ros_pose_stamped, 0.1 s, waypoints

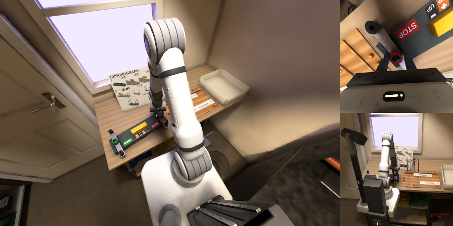R 472 6 84, 0 0 -100, 30 95 0, 42. Base. Head -23 54. Camera -9 121 776, 54 -23 -81, -39 -92 0
pose: {position: {x: 0.4719, y: 0.0059, z: 0.0840}, orientation: {x: -0.152, y: -0.988, z: 0.002, w: 0.002}}
gripper: {position: 0.0418}
base: {forward: 0.0000, left: 0.0000, turn_left: 0.000}
head: {pan: -0.400, tilt: 0.939}

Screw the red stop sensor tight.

pose: {position: {x: 0.4720, y: 0.0053, z: 0.0834}, orientation: {x: -0.155, y: -0.988, z: 0.002, w: 0.001}}
gripper: {position: 0.0018}
base: {forward: 0.0006, left: 0.0000, turn_left: 0.000}
head: {pan: -0.392, tilt: 0.938}
